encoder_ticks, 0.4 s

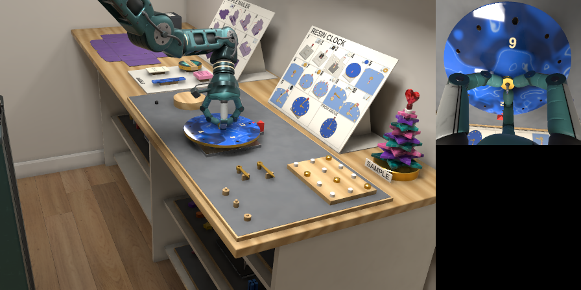R joints -25 35 48 -30 -110 -50, 493 136 894, 1 0 -100, 31 95 1, 20, tips 0 -19 136, 16 9 136, -15 8 137. Torso joints 817. Base. Camera 9 -1034 1467, 34 83 -45, 93 -36 4
1763,2443,2599,1708,798,1478,20,0,-19,136,16,9,136,-15,8,137,817,0,0,2048

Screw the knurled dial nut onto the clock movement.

1832,2549,2389,1990,758,1961,5,0,-11,133,6,0,127,-5,-1,128,817,0,0,2048
